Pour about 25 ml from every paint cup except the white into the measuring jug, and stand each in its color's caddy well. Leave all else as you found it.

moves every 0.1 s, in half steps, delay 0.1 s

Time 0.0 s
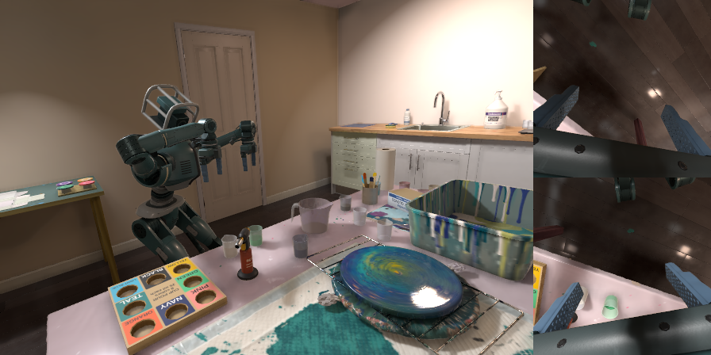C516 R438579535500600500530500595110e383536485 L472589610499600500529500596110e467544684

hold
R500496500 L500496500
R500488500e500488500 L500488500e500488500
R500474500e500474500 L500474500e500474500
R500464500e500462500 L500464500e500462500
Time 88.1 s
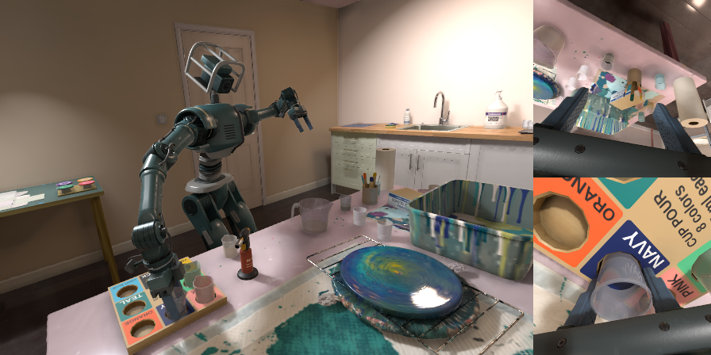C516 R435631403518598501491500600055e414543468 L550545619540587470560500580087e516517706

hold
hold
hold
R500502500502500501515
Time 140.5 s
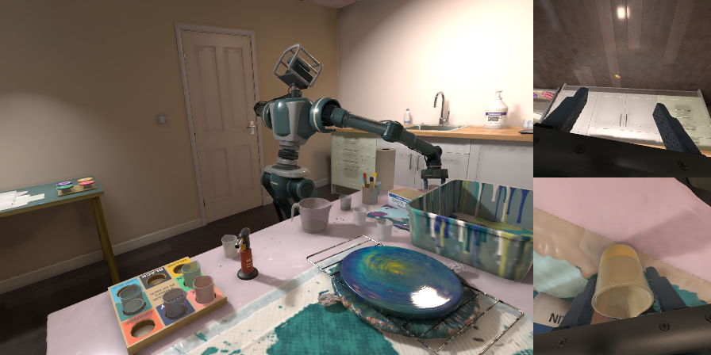C516 R705632585493594467598500479063e644548581 L577545763546587519461500592087e484517777

hold
hold
R500500500500500500493
hold
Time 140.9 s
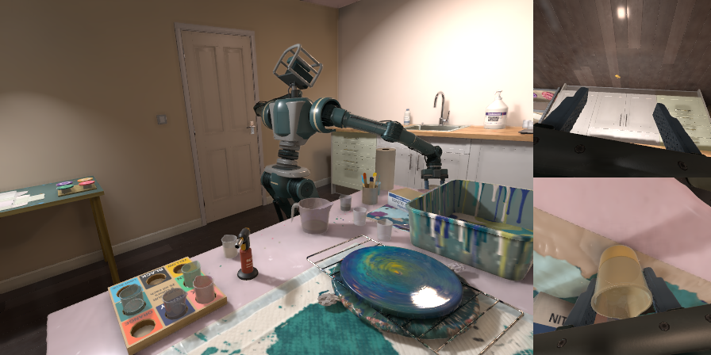C516 R705632585493594467598500479056e644548581 L577545763546587519461500592087e484517777

R500500500500500500493
hold
hold
R500492500
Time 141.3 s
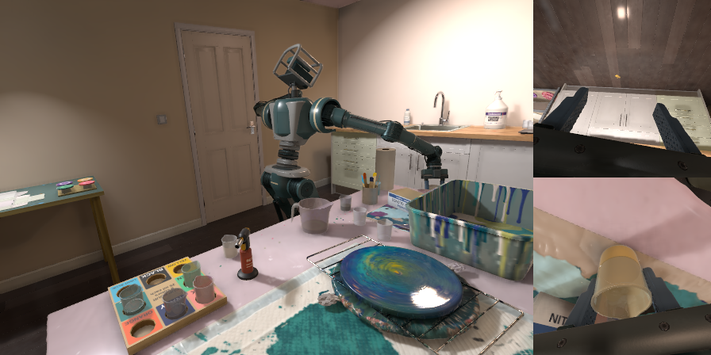C516 R705632585493594467598500479055e644548581 L577545763546587519461500592087e484517777

R500482500
R497464501500498500500
R496448505500492500500
R495428511500484500500
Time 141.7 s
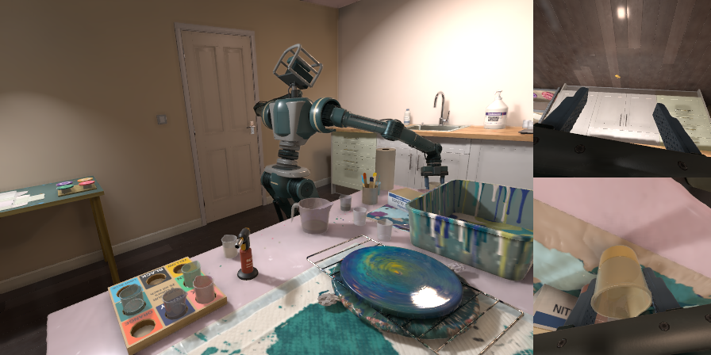C516 R704625585494594467598499482055e643545577 L577545763546587519461500592087e484517777

R490412517500476500500
R484400524500466500500
R481394531500460500500
R479390536499454502500
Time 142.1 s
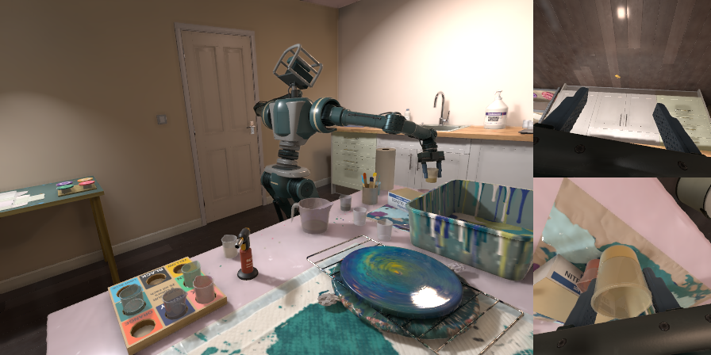C516 R701605590503594466600499506055e639536568 L577545763546587519461500592087e484517777

R478390538499450502500
R477392540500450500500
R473396543500450500500
R467412551499450502500
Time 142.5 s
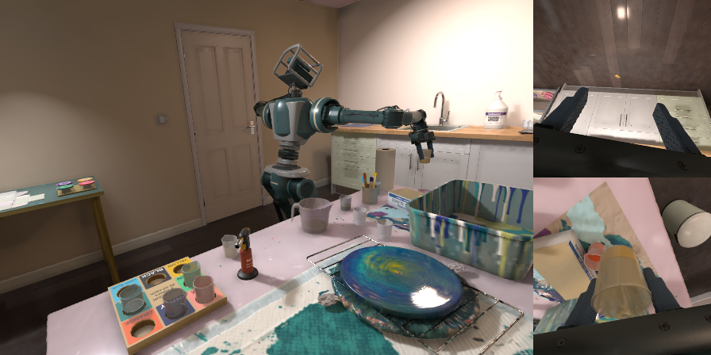C516 R696581599515594469591499542055e636530562 L577545763546587519461500592087e484517777

R462430562499450502500
R454452575500450500500
R445470585502448501500
R437486592501448503500
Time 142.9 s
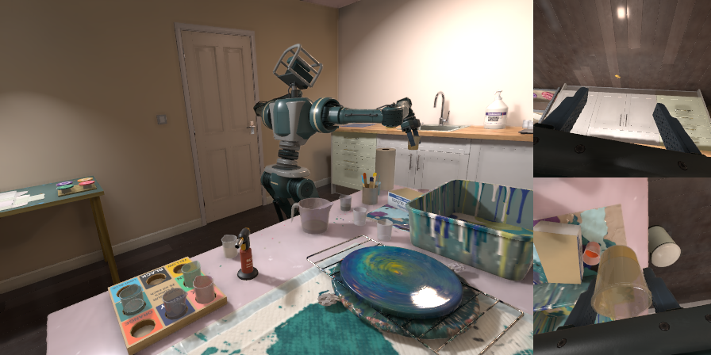C516 R686570614525594477568499573055e636529562 L577545763546587519461500592087e484517777

R434496599499450502500e525500527
R434502599500452500500
R436500594502454501500
R445500580502460501500
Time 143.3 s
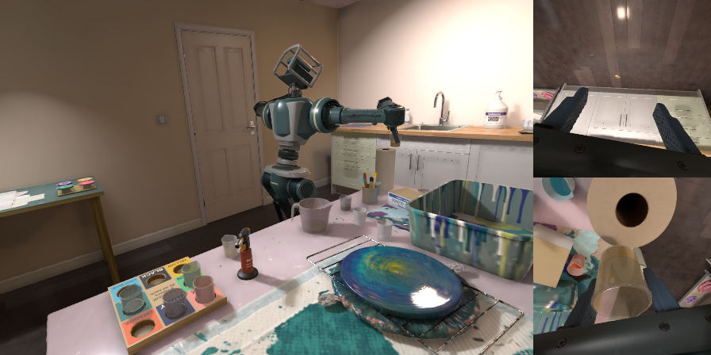C516 R672569635532594487538500593055e641529569 L577545763546587519461500592087e484517777

R457500564500468500500
R472500542500478500500
R483500523502488501500
R493500510
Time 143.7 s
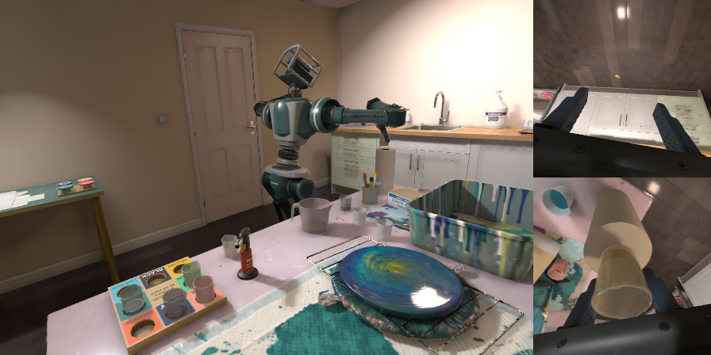C516 R665569645534594493521500598055e645530575 L577545763546587519461500592087e484517777

hold
hold
hold
B499500499
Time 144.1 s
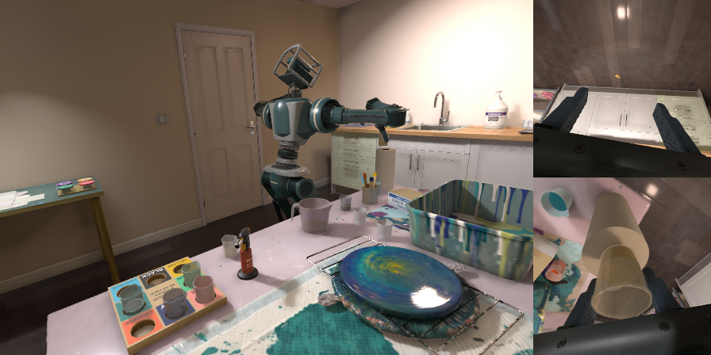C516 R665569646533594494521499598055e645530575 L577545763546587519461500592087e484517777

B496500492
B491500479
B486501464
B480502451
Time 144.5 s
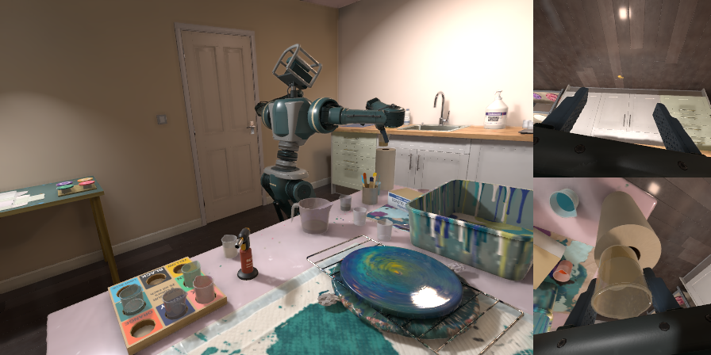C516 R662570636533594492527499596055e638530567 L581545758547587517467500594087e489517778

B475502440
B472503432
B471503428
B471503427
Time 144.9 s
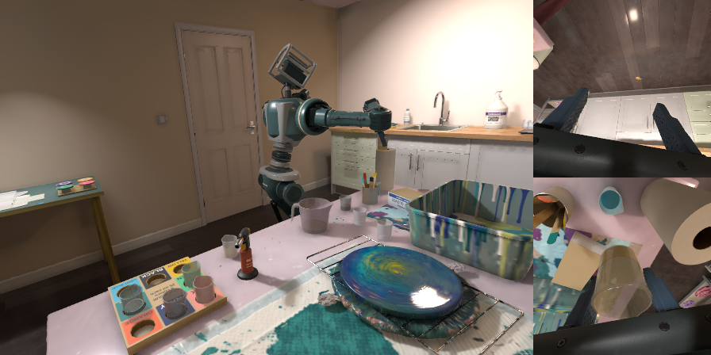C516 R646569605531594486545499589055e609530542 L591545741549587507486500599087e505517778

B471503430
B474503435
B477502444
R501500503499500502500 B482501456
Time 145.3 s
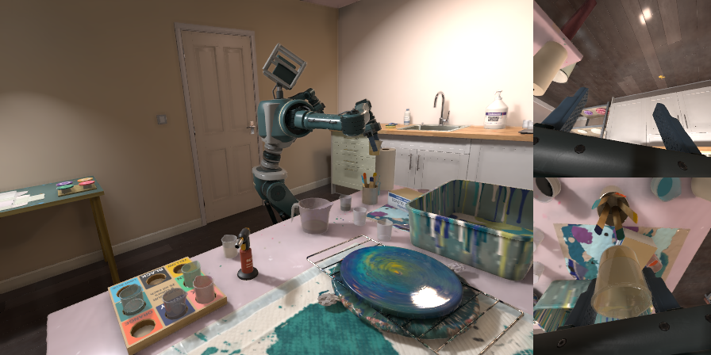C516 R625569578527594480561499579055e576530524 L597545722550587498505500600087e520517776

B488501469
B494501484
R502500501 B498500493
B498498490
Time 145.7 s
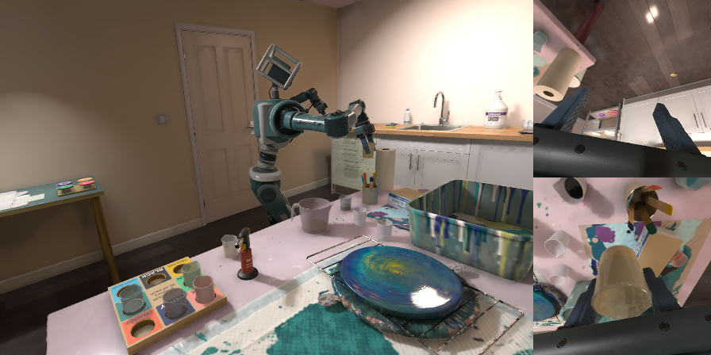C516 R617569571525594478566500575055e566530520 L598545716550587494511500599087e525517774

B495497478
B491496465
B488495455
B486494446
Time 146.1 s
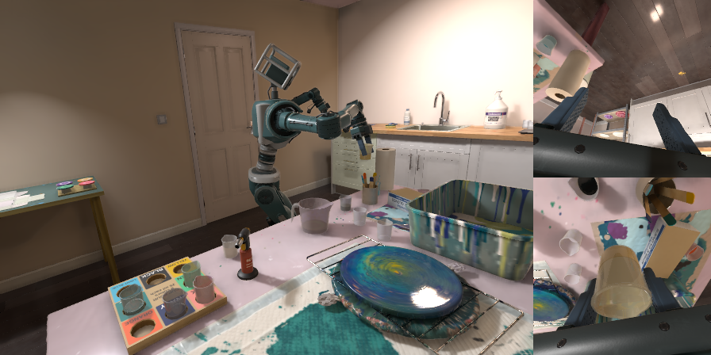C516 R608569558523594476573500568055e551530512 L602545705549587490521500598087e534517770

B484494438
B483493431
B482493426
B481492423
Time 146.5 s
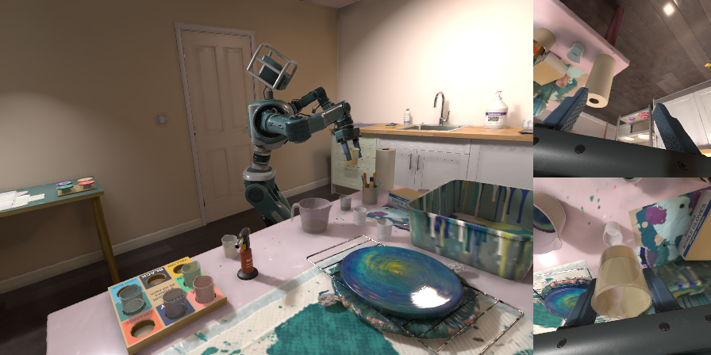C516 R582569536518594472585500552055e518530502 L606545680546587480540500592087e553517757

B480492421
B480492421
B480492423
B481493427
